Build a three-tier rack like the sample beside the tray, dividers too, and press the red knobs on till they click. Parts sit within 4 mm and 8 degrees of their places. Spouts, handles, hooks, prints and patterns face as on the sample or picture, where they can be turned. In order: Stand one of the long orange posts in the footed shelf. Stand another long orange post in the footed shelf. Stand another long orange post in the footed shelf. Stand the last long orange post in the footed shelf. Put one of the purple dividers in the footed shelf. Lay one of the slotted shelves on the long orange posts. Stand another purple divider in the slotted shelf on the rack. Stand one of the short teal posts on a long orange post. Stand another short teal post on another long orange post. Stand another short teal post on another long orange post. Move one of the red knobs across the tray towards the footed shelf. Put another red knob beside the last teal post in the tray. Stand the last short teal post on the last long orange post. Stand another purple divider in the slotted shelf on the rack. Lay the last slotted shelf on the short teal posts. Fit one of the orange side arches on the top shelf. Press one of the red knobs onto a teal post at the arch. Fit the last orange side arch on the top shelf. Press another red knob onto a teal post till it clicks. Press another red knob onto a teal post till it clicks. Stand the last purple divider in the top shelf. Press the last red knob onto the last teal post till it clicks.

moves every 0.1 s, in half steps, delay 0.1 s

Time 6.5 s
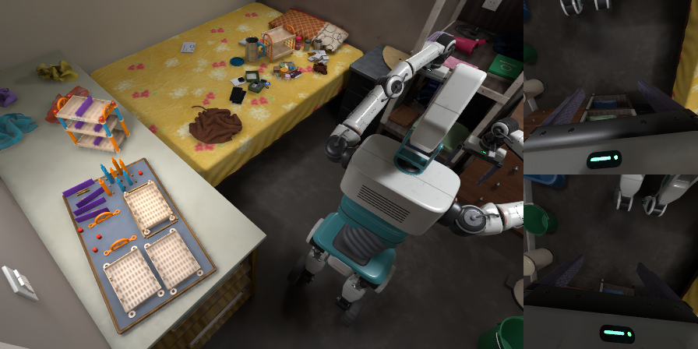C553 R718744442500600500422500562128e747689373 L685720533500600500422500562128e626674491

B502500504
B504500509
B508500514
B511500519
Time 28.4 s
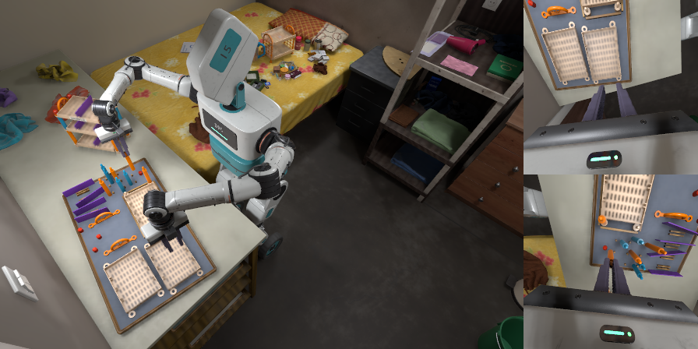C553 R358760470499600500419499441008e364698544 L435741354500600500579500562027e508671373

R604494478
R600496464e494474450
R594496451
R586496439
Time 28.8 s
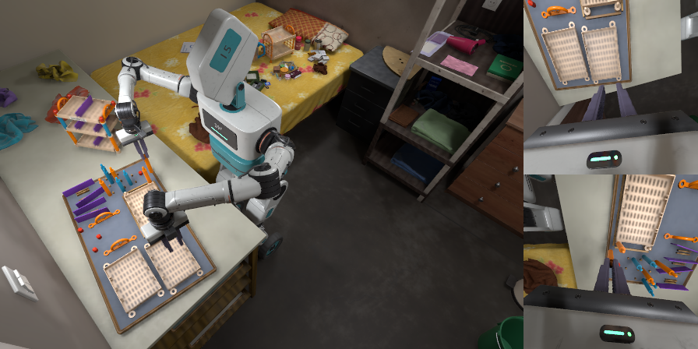C553 R380759465499600500419499441008e363695538 L435741354500600500579500562027e508671373

R577496427
R563496415
R551494406e515480395
R542496400e523482400
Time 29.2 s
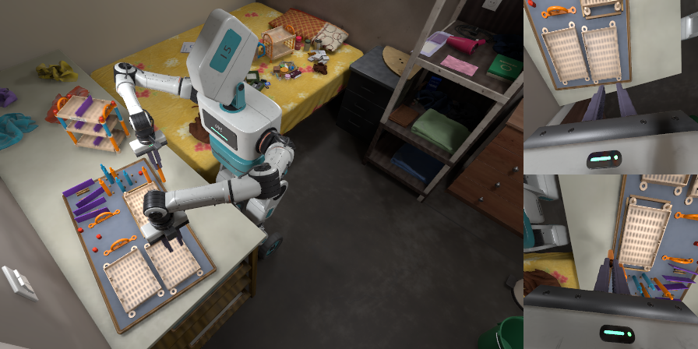C553 R397758449499600501419500441008e363690516 L435741354500600500579500562027e508671373

R535496398
R531498399
R529502400
R524508412
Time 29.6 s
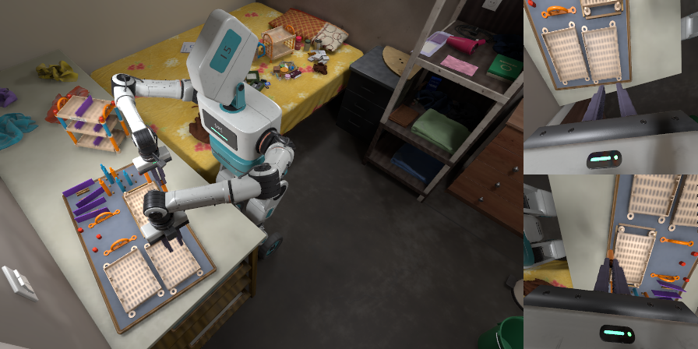C553 R405757427500600501419501441008e370687493 L435741354500600500579500562027e508671373

R519512430
R511516453
R506518471
R502512487
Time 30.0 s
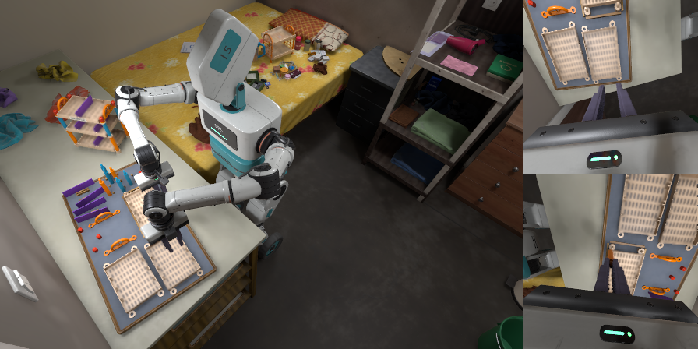C553 R410759412500600501419500441008e377689479 L435741354500600500579500562027e508671373

R499504496
hold
hold
hold
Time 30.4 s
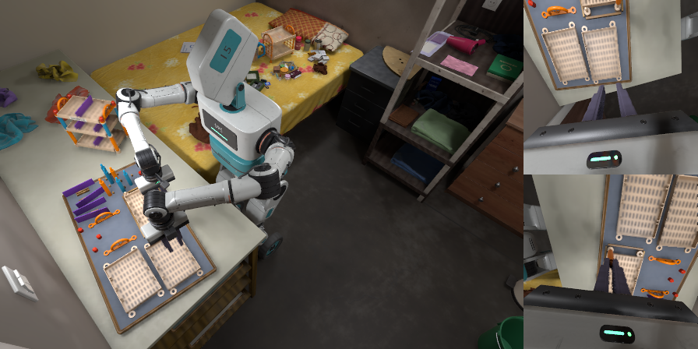C553 R410761410500600500419500441008e377690478 L435741354500600500579500562027e508671373

R500508500
R498514501
R498516501
R500516500
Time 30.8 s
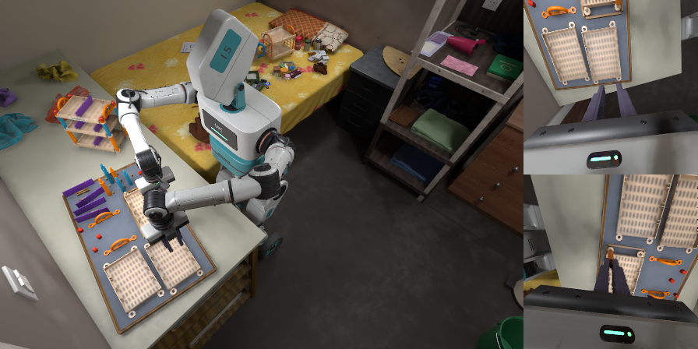C553 R410763410500600500419500441008e377691478 L435741354500600500579500562027e508671373

R500518500
R500520500
R500524500
R500528500
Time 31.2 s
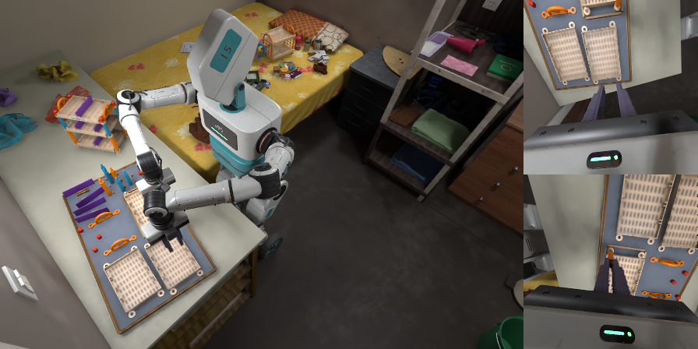C553 R410766410500600500419500441008e377693477 L435740354500600500579500562027e508671373

R500532500
R500534500
R500534500
R500532500
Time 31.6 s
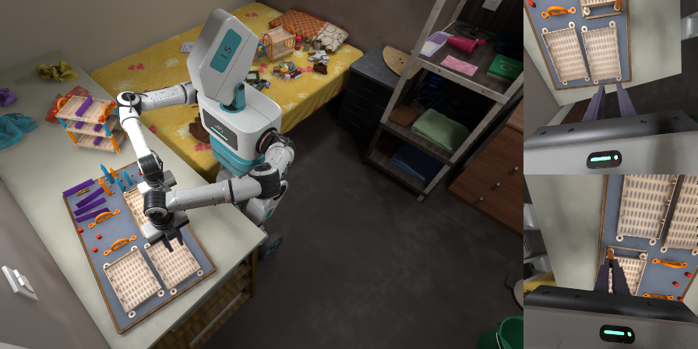C553 R410769410500600500419500441008e377694477 L435741354500600500579500562027e508671373

R498532501
R498530501
R498516501499500498500
R498504501
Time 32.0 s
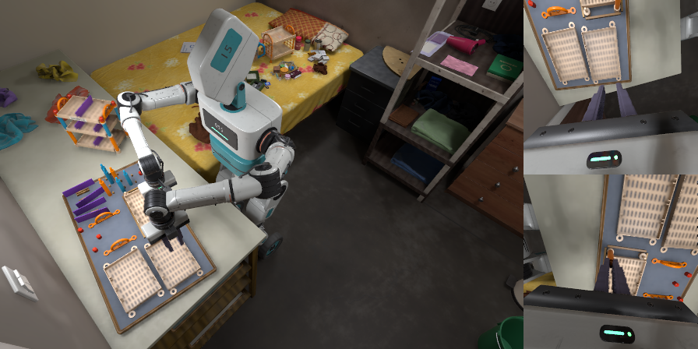C553 R410769410499600500419500441008e377695477 L435740354499600500579501562027e508671373

R498502501
hold
R500502500
hold
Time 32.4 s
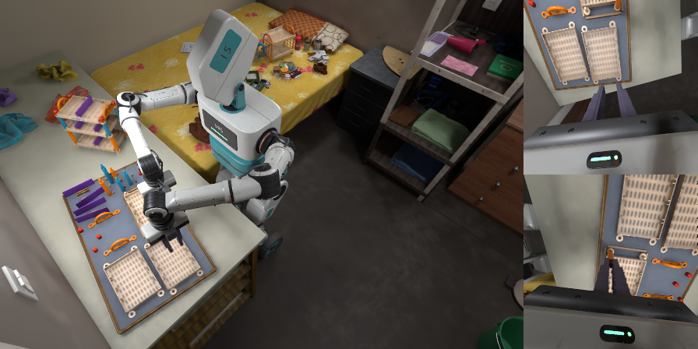C553 R410769410500600500419500441008e376695477 L435741354500600500579500562027e508671373

R500502500500500500515
hold
hold
hold
R499496498
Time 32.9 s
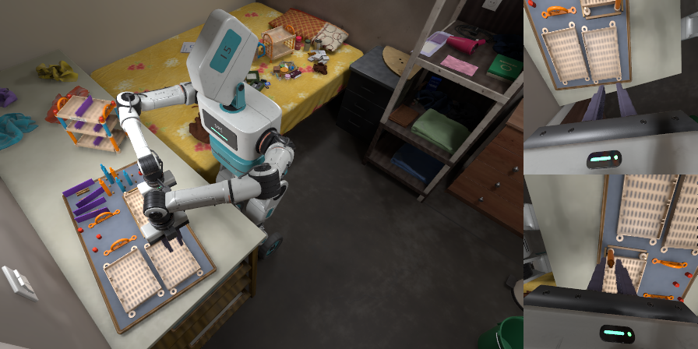C553 R410770410500600500419500441023e376695477 L435741354500600500579500562027e508671373

R500480500e504480501
R499460502e504472505
R491442511
R480434525
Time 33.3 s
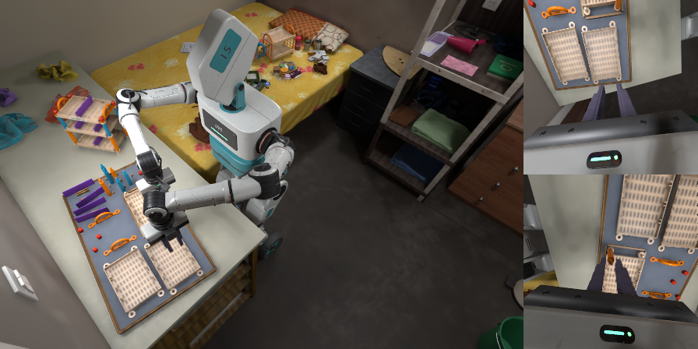C553 R409764411500600500419500441023e377691478 L435741354500600500579500562027e508671373

R462446549
R447466568
R438486579
R436498579
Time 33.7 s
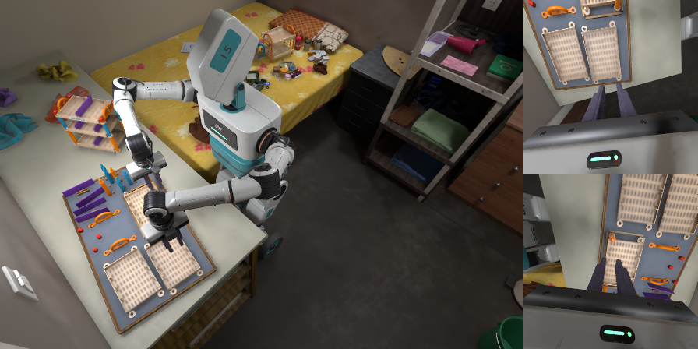C553 R400754422500600499419500441023e372687489 L435741354500600500579500562027e508671373

R433506576
R430510573
R426512568e482512580
R419510559
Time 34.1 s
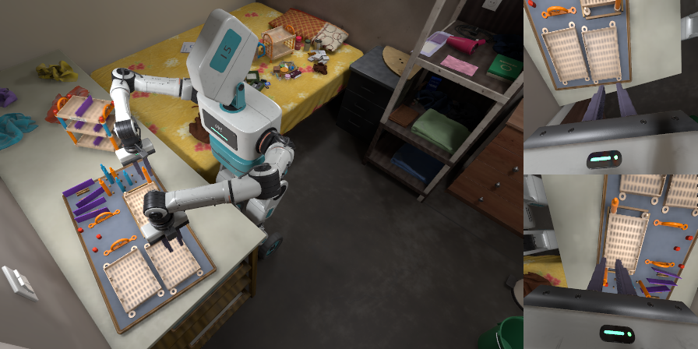C553 R385755439500600499419500441023e364690509 L435741354500600500579500562027e508671373

R413508551
R409510545
R407512538
R403512531
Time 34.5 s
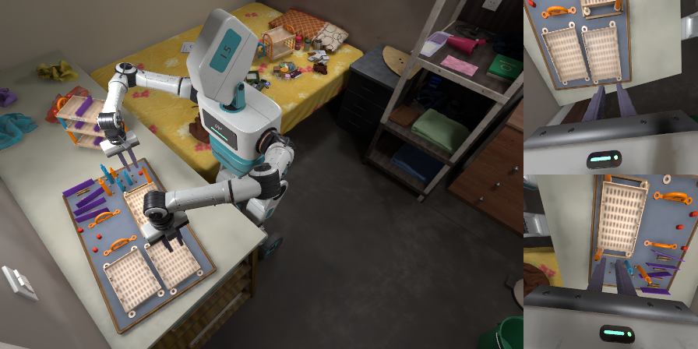C553 R366757450500600500419500441023e362693524 L435741354500600500579500562027e508671373

R402512527
R405514524
R418518520e500506506
R434522517e499506502
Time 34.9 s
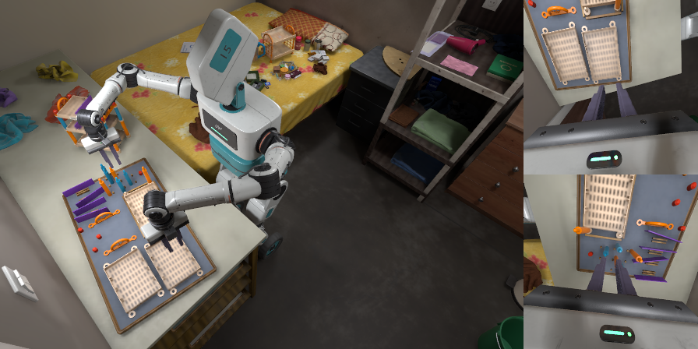C553 R346760455501600500419501441023e362697529 L435741354500600500579500562027e508671373

R455522511e499508504
R474522505e500506500
R490514501
R498502499
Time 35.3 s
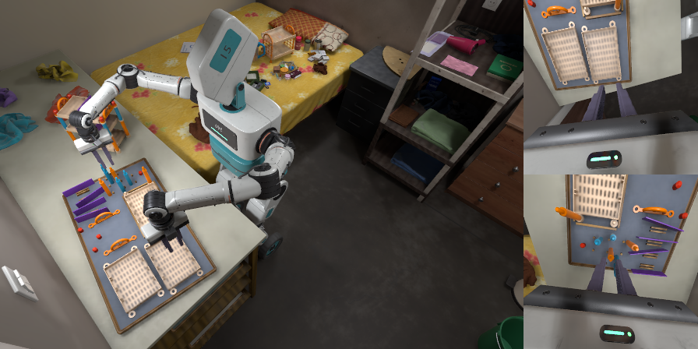C553 R337765458501600500419500441023e362698529 L435741354500600500579500562027e508671373

hold
hold
hold
R502522499500498500500
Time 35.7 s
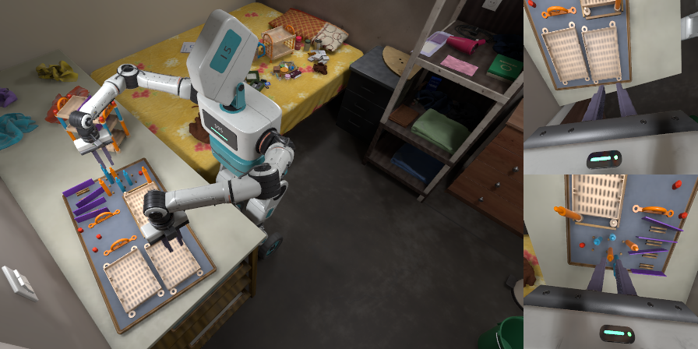C553 R337765458500600500419500441023e362698529 L435741354500600500579500562027e508671373

R502544499
R501546502
R500532500
R500516500
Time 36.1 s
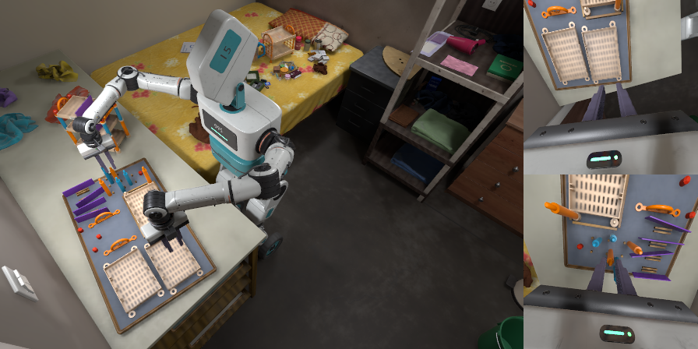C553 R337772458500600500420500440023e361701529 L435741354500600500579500562027e508671373

hold
hold
R500500500500500500478
hold
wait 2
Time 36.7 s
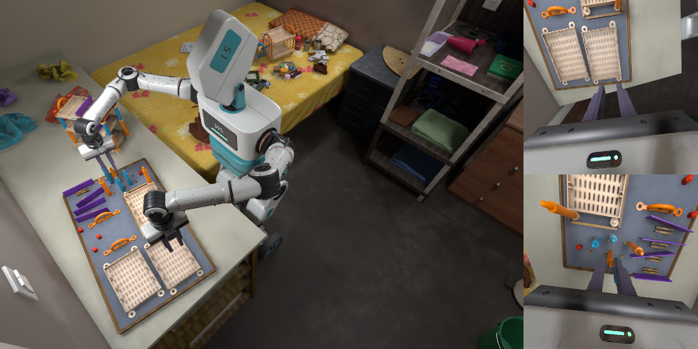C553 R337774458500600500420500440023e361702529 L435741354500600500579500562027e508671373

hold
hold
R500496500
R500480500
R500458500
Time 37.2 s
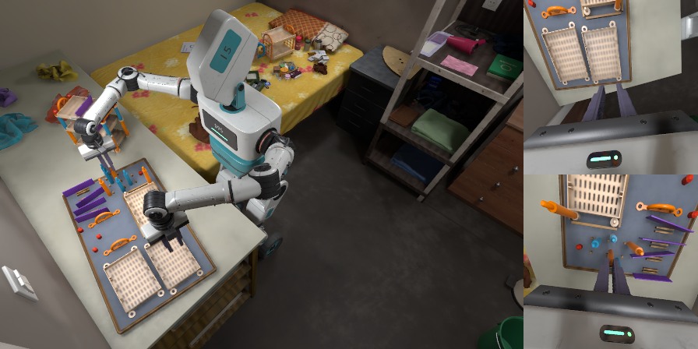C553 R337773458500600500420500440008e361702529 L435741354500600500579500562027e508671373

R500436500
R501420498
R507408490
R517406478
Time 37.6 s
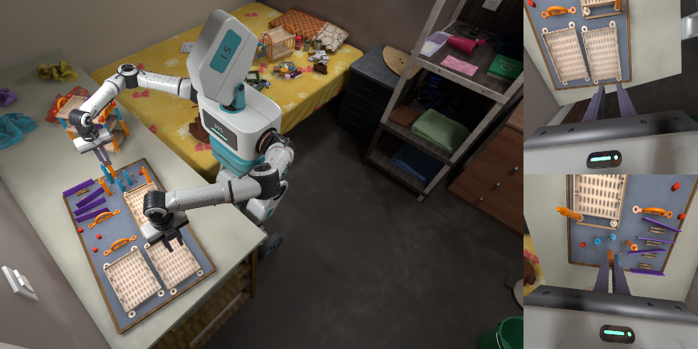C553 R337760457500600500420500440008e362698529 L435741354500600500579500562027e508671373

R530414462e508458462
R543430448e509460453
R552456435e510470443
R553486432
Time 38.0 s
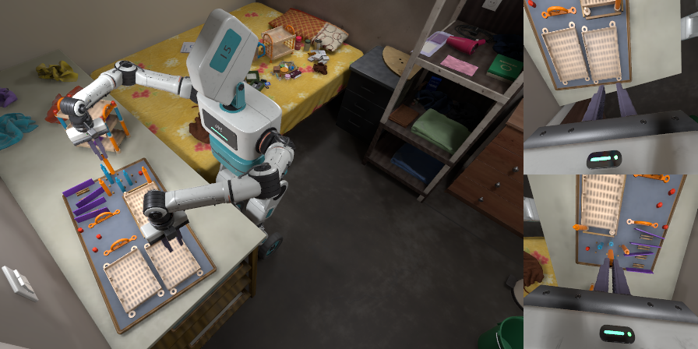C553 R343742450500600500420500440008e363689521 L435741354500600500579500562027e508671373

R540534451
R520576475
R506588492
R499574498
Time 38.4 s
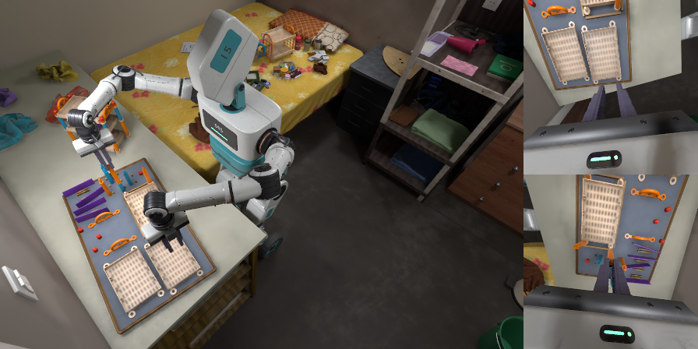C553 R352748439500600501420500440008e364690512 L435741354500600500579500562027e508671373

R500554500
R500536500
R500518500
hold
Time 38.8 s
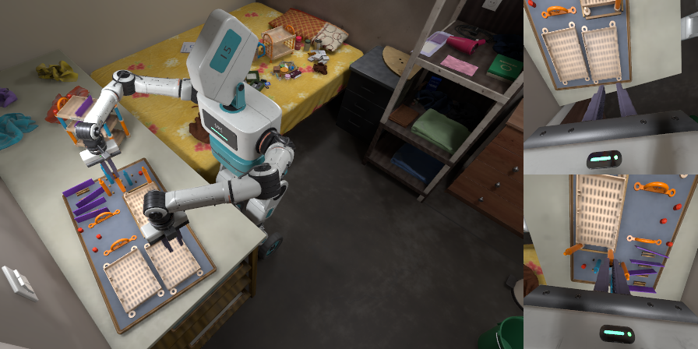C553 R352760439500600500420500440008e362696513 L435741354500600500579500562027e508671373

R500500500
hold
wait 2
R501508502
R499514502
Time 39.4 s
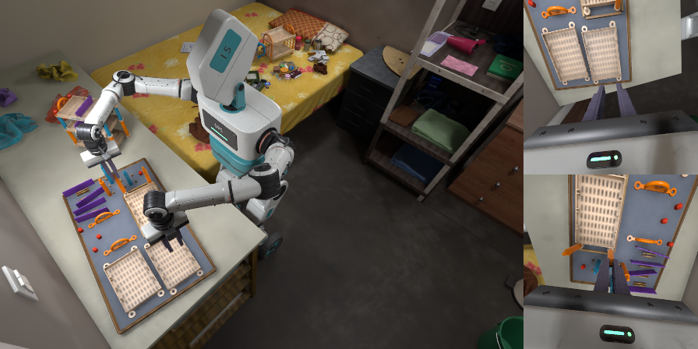C553 R352761439500600500420500440008e362696513 L435741354500600500579500562027e508671373

R499516502
R500516500
R500518500
R500520500
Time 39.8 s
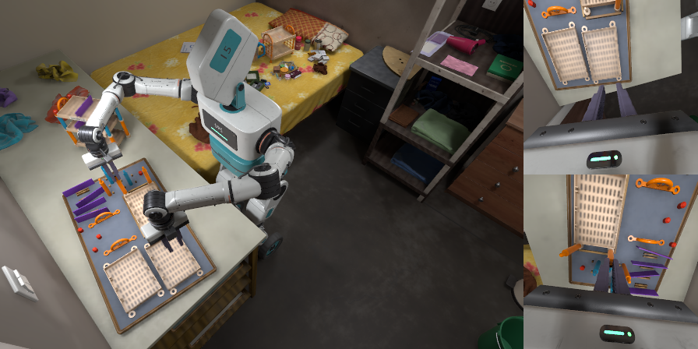C553 R352765439500600500420500440008e362697514 L435741354500600500579500562027e508671373

R500524500
R500528500
R500532500
R498534501
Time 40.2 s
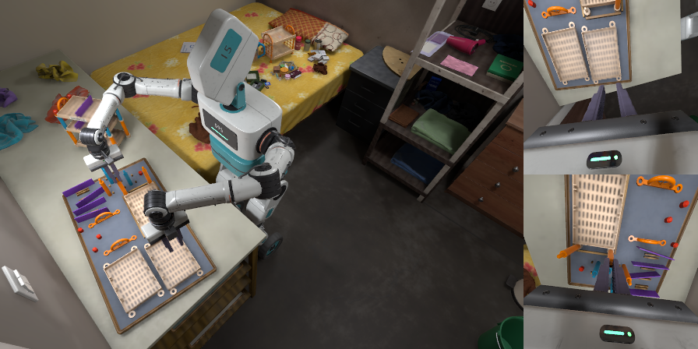C553 R352767439500600500420500440008e362699514 L435741354500600500579500562027e508671373

R498534501e499506502
R500532500
R500532500
R500530500
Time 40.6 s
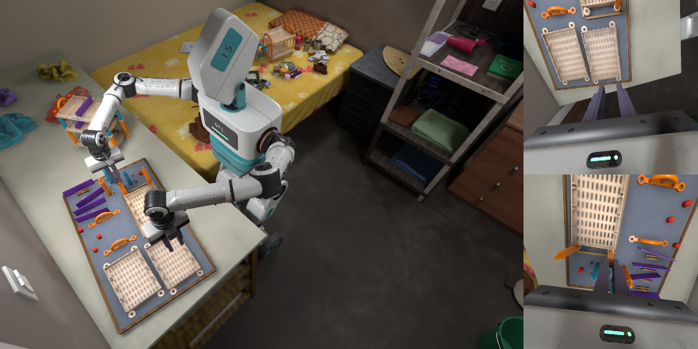C553 R352769439500600500420500440008e362699513 L435740354499600500579501562027e508671373

R500516500
R500504500
R500502500
hold
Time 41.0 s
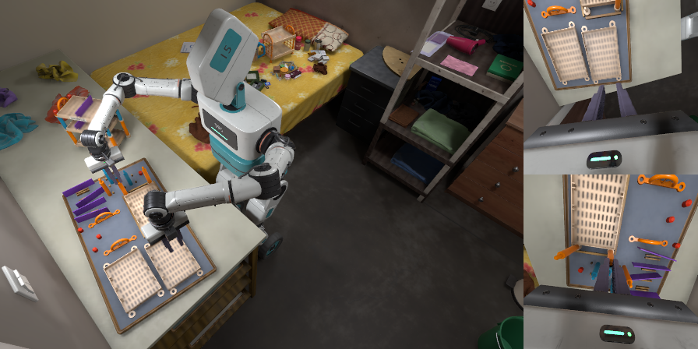C553 R352769439500600500420500440008e362699513 L435741354500600500579500562027e508671373

R500500500
hold
R500500500500502500514
hold
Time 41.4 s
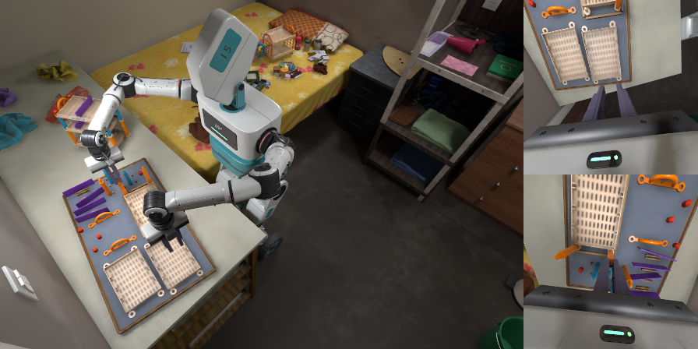C553 R352769439500600500420500440008e362699514 L435741354500600500579500562027e508671373

hold
hold
R500498500
R500482500
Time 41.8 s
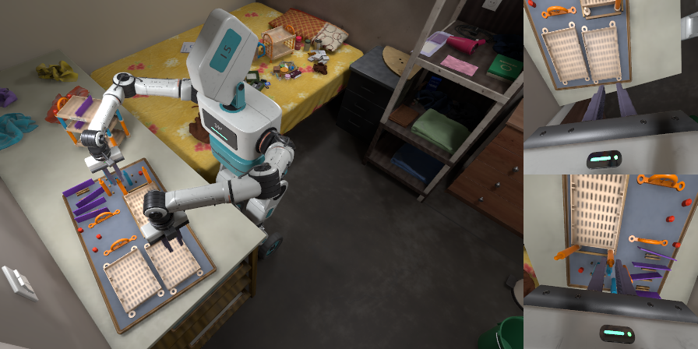C553 R352769439500600500419500441022e362699514 L435741354500600500579500562027e508671373

R500462500
R500440500
R496428499
R476434503
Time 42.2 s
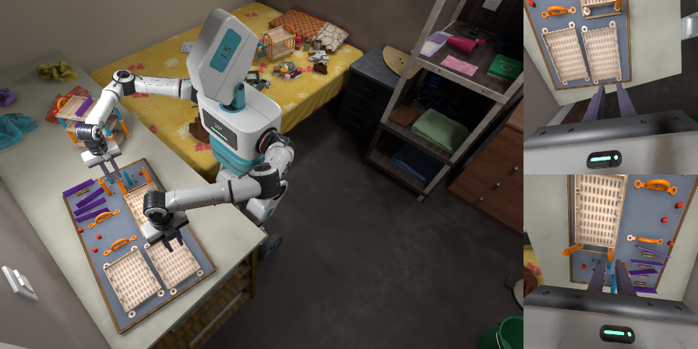C553 R352760439500600500419500441022e362696514 L435741354500600500579500562027e508671373

R456454505
R439500505
R433542505500500500500
R438558508
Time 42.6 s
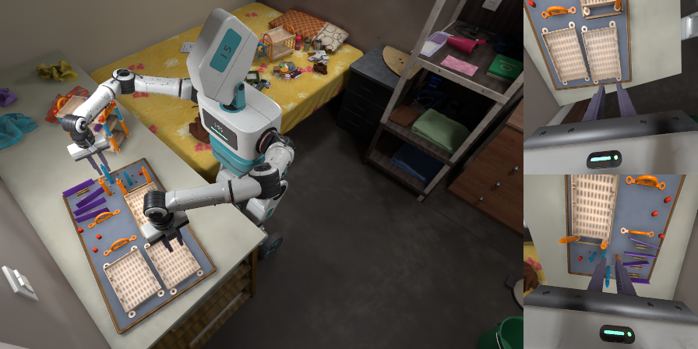C553 R341754440500600500419500441022e363693512 L435741354500600500579500562027e508671373

R450550506
R464534504
R475524501
R487512500
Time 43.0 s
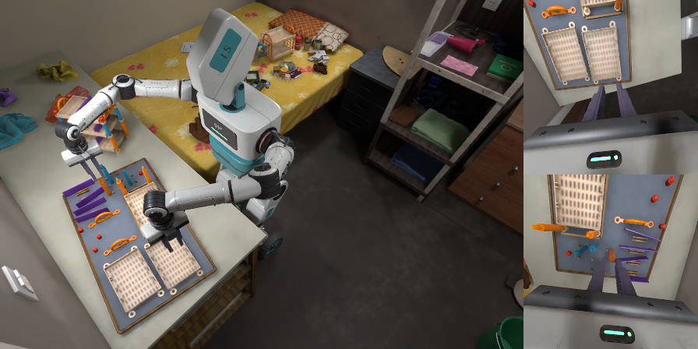C553 R332764441500600500419500441022e362698510 L435741354500600500579500562027e508671373

hold
hold
hold
hold
R500522500
